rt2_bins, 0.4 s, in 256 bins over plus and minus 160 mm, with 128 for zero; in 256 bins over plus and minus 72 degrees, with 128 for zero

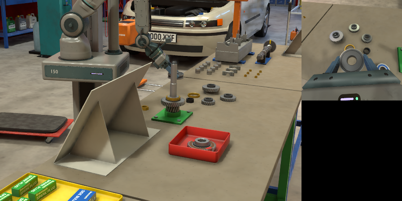R 3 472 912, -7 70 -71, 100 9 0, 70. Base. Camera 2010 658 1420, -94 -14 -30, -15 99 1

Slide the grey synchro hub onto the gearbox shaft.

0 185 131 174 128 128 111 123 128 128 128
